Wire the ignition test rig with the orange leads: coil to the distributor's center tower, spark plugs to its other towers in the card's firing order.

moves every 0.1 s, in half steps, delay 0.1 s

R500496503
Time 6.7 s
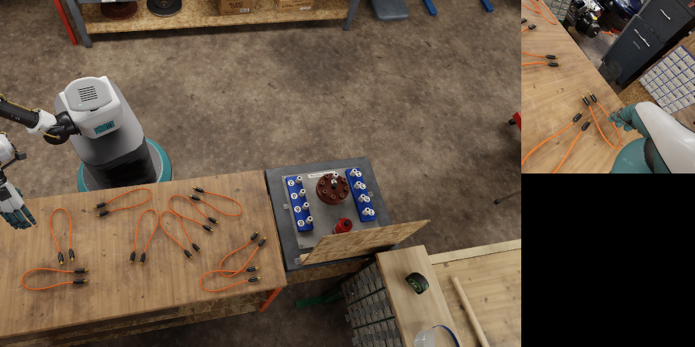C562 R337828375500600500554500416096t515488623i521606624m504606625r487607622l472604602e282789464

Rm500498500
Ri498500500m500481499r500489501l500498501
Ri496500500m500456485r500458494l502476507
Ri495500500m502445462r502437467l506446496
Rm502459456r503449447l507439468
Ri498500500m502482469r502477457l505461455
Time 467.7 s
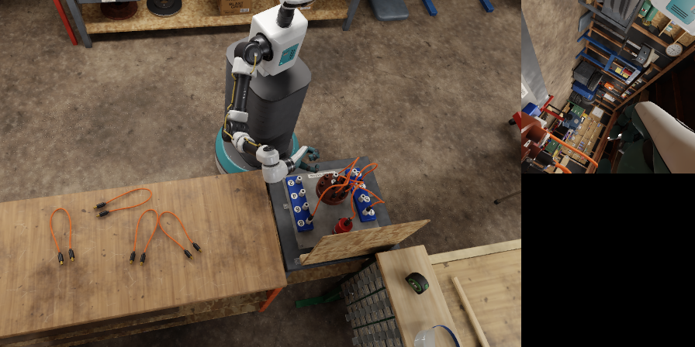C562 R603831439598517490510501599016t517525606i517569607m506544574r490540566l479539559e516850480

B458493574
B460494571
B463494564
B469495555
B475497544
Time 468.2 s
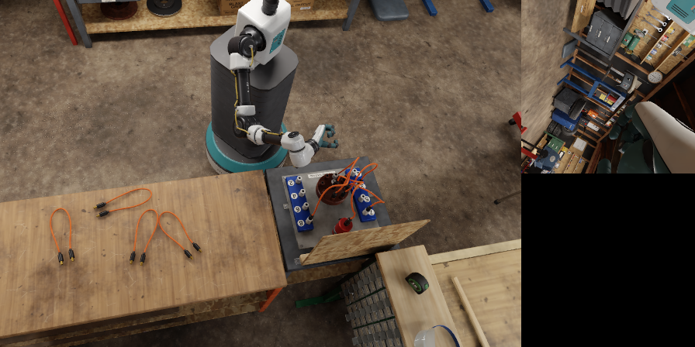C562 R623830472597517517483501598016t517525606i517569607m506544574r490540566l479539559e530850489

B483498530
B491499516
hold
hold
hold
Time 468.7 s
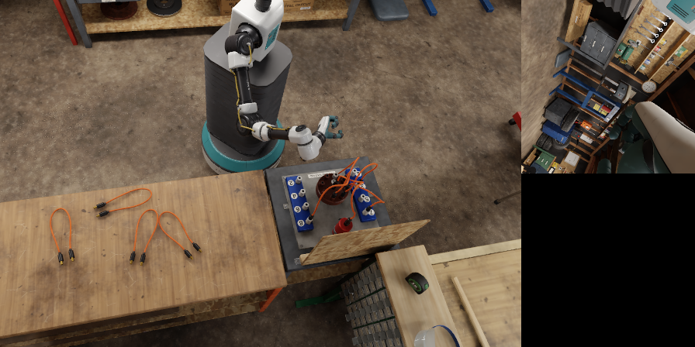C562 R627831479596517523477501597016t517525606i517569607m506544574r490540566l479539559e532850491

hold
hold
hold
hold
hold
R501504498500512503500
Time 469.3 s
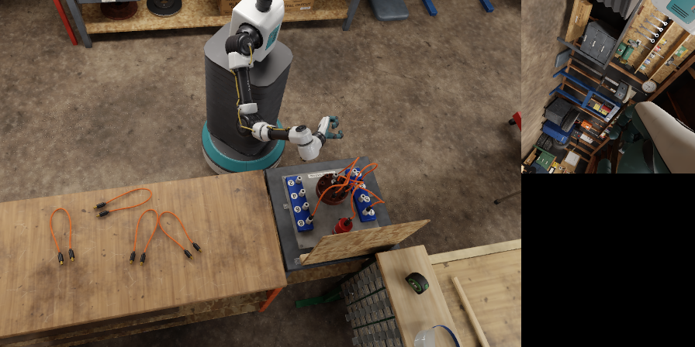C562 R627831479596517523477501597016t517525606i517569607m506544574r490540566l479539559e532850491

R500512493500528507500
R499520487499542512500
R501524486499548512500
R503528485499552512500
R506528485499554512500
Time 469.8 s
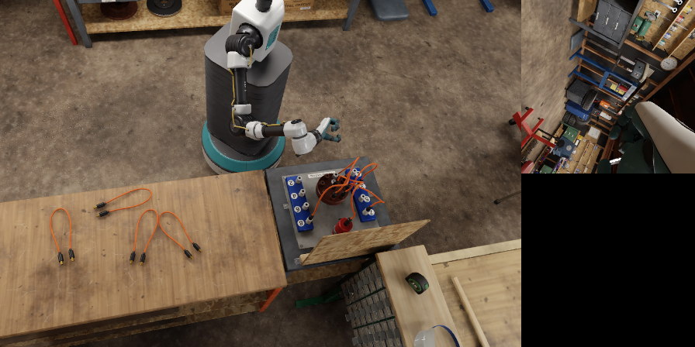C562 R627836475597525493507500600016t517525606i517569607m506544574r490540566l479539559e520856494

R506524485499552512500
R506522485499548512500
R506522485499548512500
R508522486497546510500
R508522486497546510500
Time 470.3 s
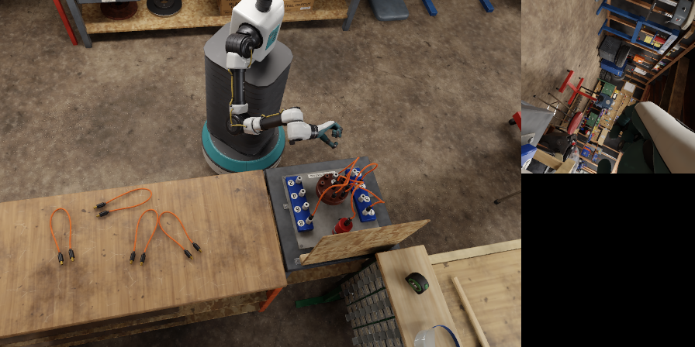C562 R628843469583534456546503589016t517525606i517569607m506544574r490540566l479539559e521865502

R507524483499546512500
R507524483499546512500
R509524481499548512500
R509526481499550512500
R511526481498550513500
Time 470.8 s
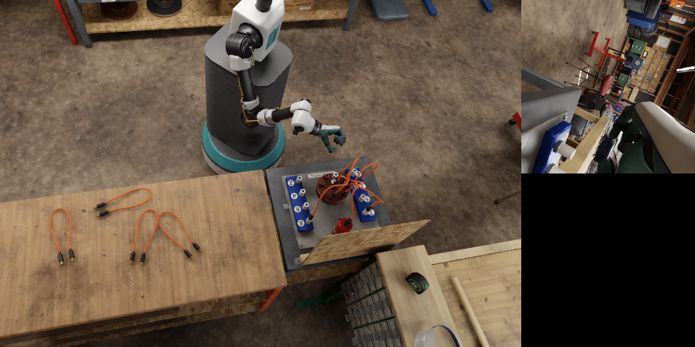C562 R629851462552540425580510560016t517525606i517569607m506544574r490540566l479539559e544876526

R511528481499550514500
R513528479499552514500
R512530477499554514500
R512530477497554515500
R512530477498554516500
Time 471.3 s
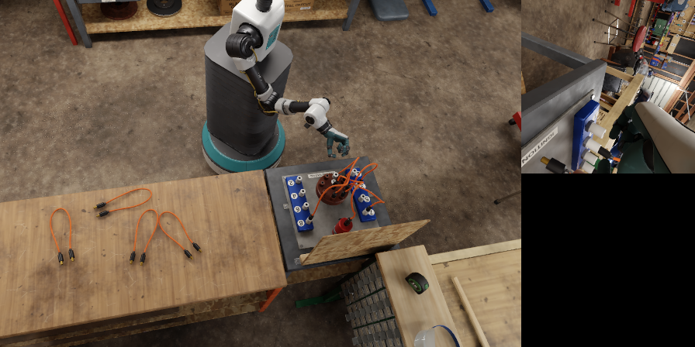C562 R630858456513544411595519523016t517525606i517569607m506544574r490540566l479539559e559873540

R514528478499552514500
R513522479499546512500
R510518483499536509500
R504508491498520506500
hold
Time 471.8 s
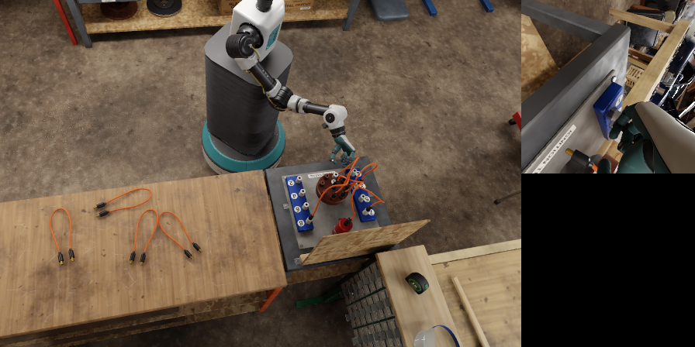C562 R632865450471543415594529482016t517525606i517569607m506544574r490540566l479539559e570866541

hold
hold
R500498503
R503486502498504499500t500502499i500498499
R506466502496510499500t500508498i501493498m500500498r500500498l500501499
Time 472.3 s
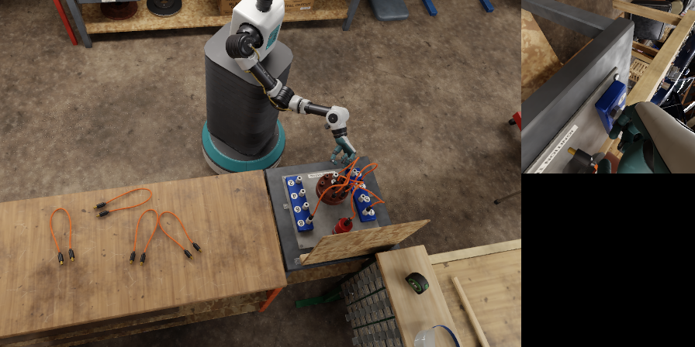C562 R632866449468542415593530479016t517525606i517569607m506544574r490540566l479539559e571865540

R513442499492520501500t500504499i500497499m500500499r500500499l500501500
R520428500484530501500t500509497i501492497m500500498r500500497l500501498
R524432500477534501500t500496502i499503502m500500502r500500501l500500501
R524456500471532499500t500495502m500500502
R522482501471526496500
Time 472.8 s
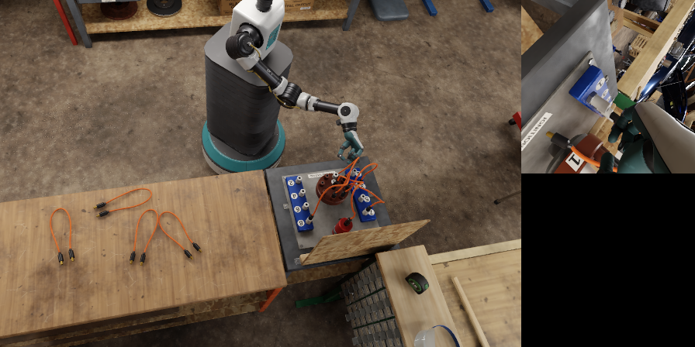C562 R635853449451533419587527459005t517533604i518562605m506544573r490540564l478540558e579856538

R517502500475518497500
R509506501484510498500
R503502502
hold
hold
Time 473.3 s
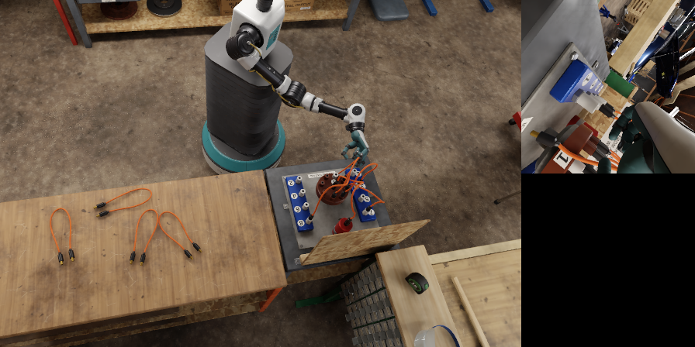C562 R638852449440520423580517442014t517526607i517567608m506544574r490540566l478539559e582851537

R490498493
R482500484
R472500474
R468500472498500499500
R470500473
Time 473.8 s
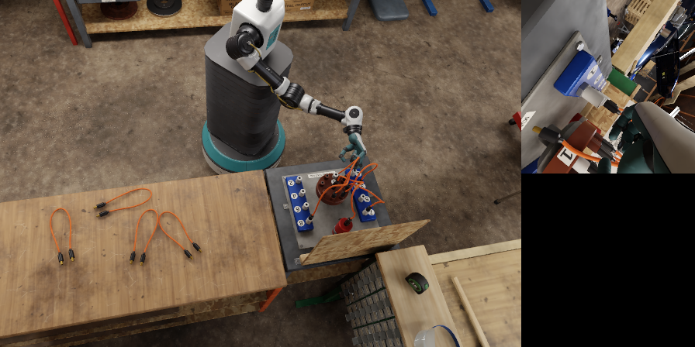C562 R633852444440520423580517442014t517526607i517567608m506544574r490540566l478539559e579854534

R475502477
R480500480
R485500484
R488500486
R490500490
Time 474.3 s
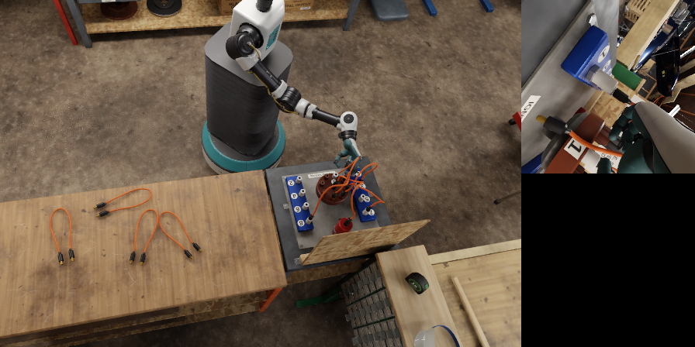C562 R629853438440520423580516442014t517526607i517567608m506544574r490540566l478539559e576856531

R494498495
hold
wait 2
Rt500505500i501495500
hold
Ri501495500
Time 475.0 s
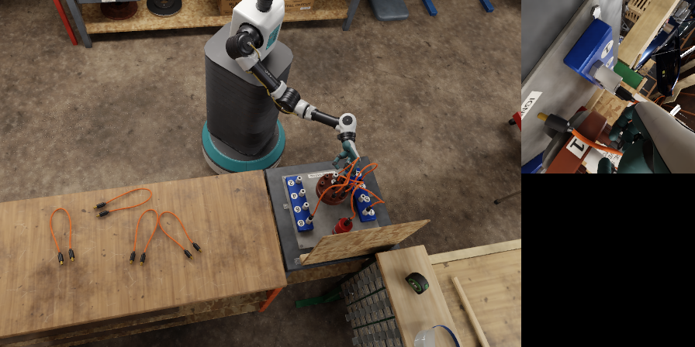C562 R628854437440520423580516442013t517527607i517566608m506544574r490540566l478539559e575856531

Rt500502500i500495500
Ri500495500
Rt500502500i500495500
Rt500503500i501494500
Rt500504500i501494500
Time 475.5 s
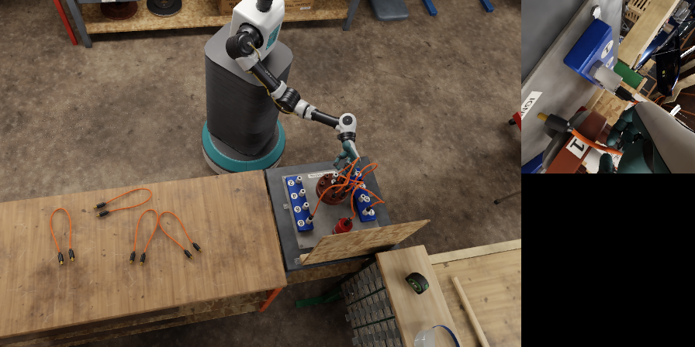C562 R628854437440520423580516442004t517532607i518558608m506544574r490540566l478539559e575856531

Ri501494499
Rt500503500i501495499
Rt500503500i501495499
Rt500504499
Rt500505499i500496498
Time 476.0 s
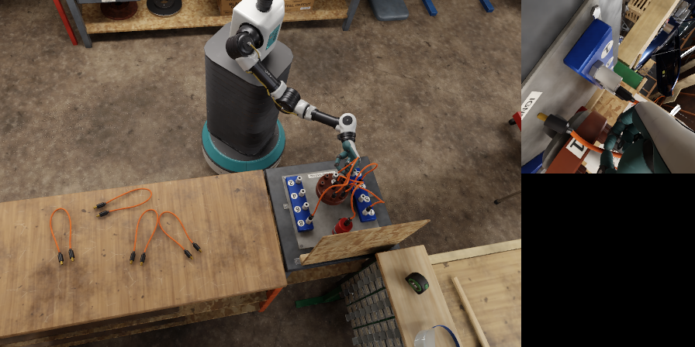C562 R628854437440520423580516442000t518536608i520551609m506544574r490540566l478539559e575856531

Rt500503498
Rt501508495i501493494m500500498r500500498l501500499
Rt502512492i503489491m500500497r500500497l501500497
Rt502514492i503487491m500500497
Rm500500497r500500497l501500497
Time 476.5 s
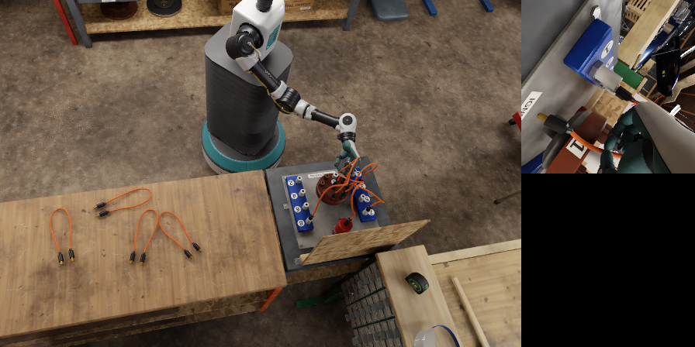C562 R628854437440520423580516442000t517536607i519551609m506544573r490540564l479539558e575856531

Rm500500497r500500497
Rm500500497l500500498
Rm500500497r500500497l500500498
Rm500500497l500500498
R499490504m500500497r500501497l500501498
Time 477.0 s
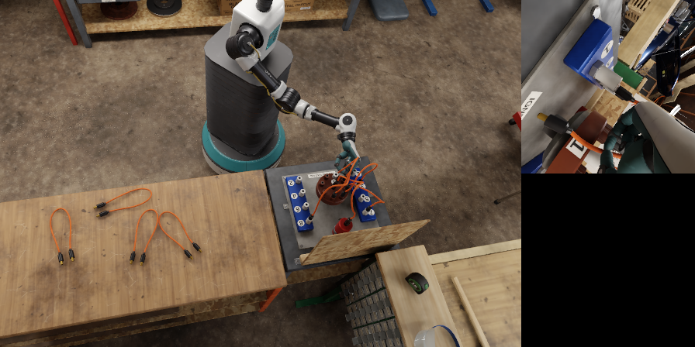C562 R628854437440520423580516442000t517536608i519551609m507544568r490540560l479539554e575856531

R499478504m500500497l500501498
R500464503m500500497r500501498
R499454502m500501498r500501498l500501499
R499450502m500501498l500501499
R499450504r499501499l500501499
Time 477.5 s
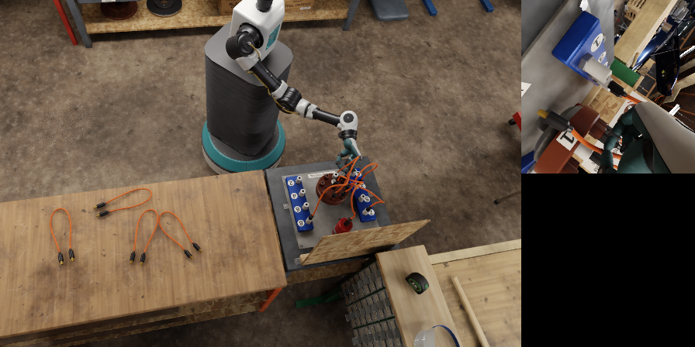C562 R628848437440520422580516442000t517536608i519551609m507544564r490541557l478541552e576855530

R499450504r499502499
R499448504
R499450502
R499448502
R499448504
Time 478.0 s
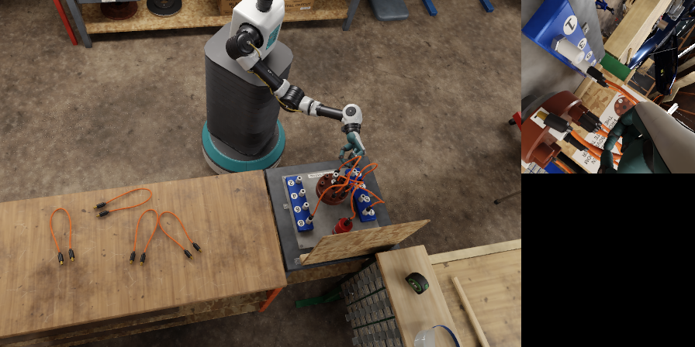C562 R628836437440520423580516442000t517536608i519551609m507545563r490543556l478542551e579850529

R498452506500502500500
R492462514500510500500
R483480527500522500500
R476492540500530500500
R473500544500536500500
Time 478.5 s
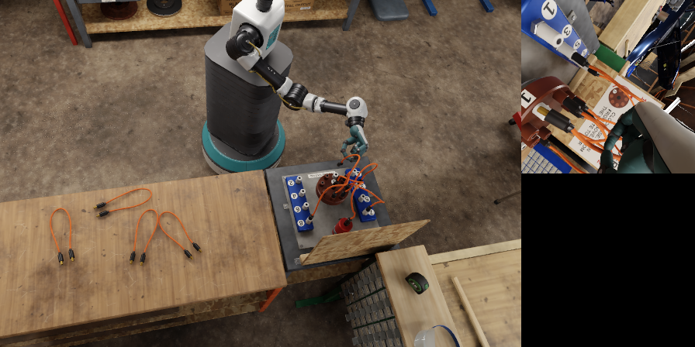C562 R626827440435521427576516437000t517536608i519551609m507545563r490543556l478542551e583845529

R471502546500538500500
R469502546499538502500
R470504545499536502500
R474506543500534500500
R481512533500528500500
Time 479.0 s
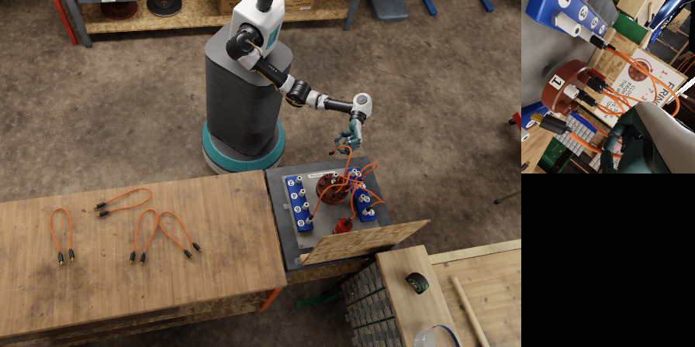C562 R617828453414520454549517415000t517536608i519551609m507545563r490543556l478542551e586842531

R489522519500516500500
R494530508
R498534503
R499534502
R499534502
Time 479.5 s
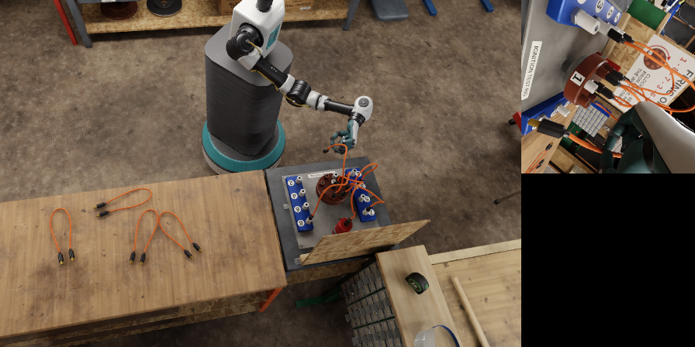C562 R615836456409520463541516410000t517536608i519551609m507545563r490543556l478542551e585844532

R499534502
R499534504
R499534504
R500532503
R499532502
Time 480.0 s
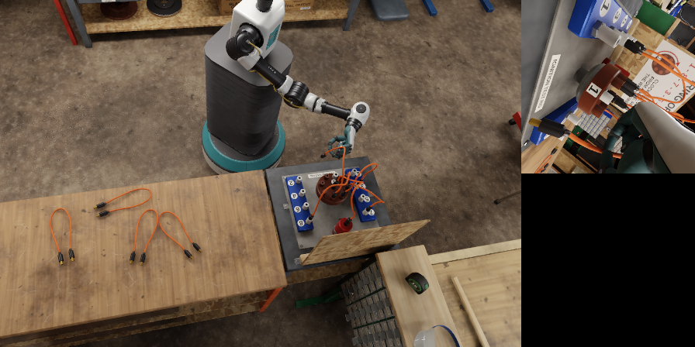C562 R615845456409520463541517410000t517536608i519551609m507545563r490543556l478542551e583847533

R498534503
R499532504
R500524503
R500514503
R498504503
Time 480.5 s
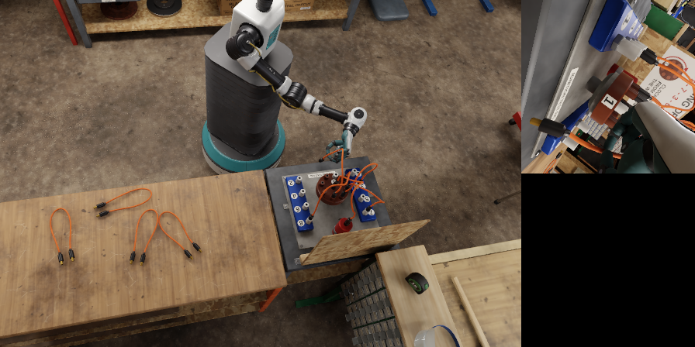C562 R615854456409520463541517410000t517536608i519551609m507545563r490543556l478542551e582849533

hold
hold
R500496503
hold
hold
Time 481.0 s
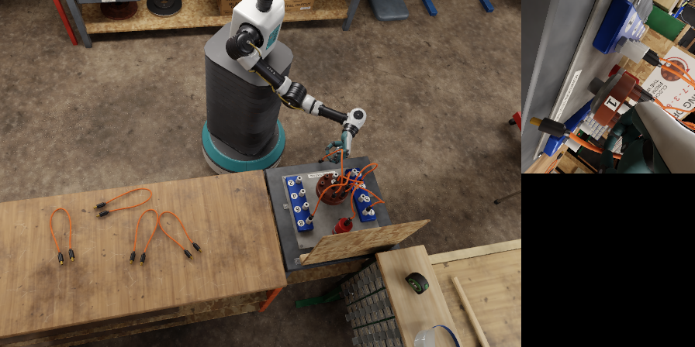C562 R615855456409520463541517410000t517536608i519551609m507545563r490543556l478542551e582850533

hold
Ri503488491
Rt501509494i501494494m500500502r500499502l500499501
Rt500498498i499507498m500499507r500498506l501498506
R500496503t500491499i498515499m500500507r501497507l500499506
R508496506t500488501i498516500m499499508r500498507l501499507
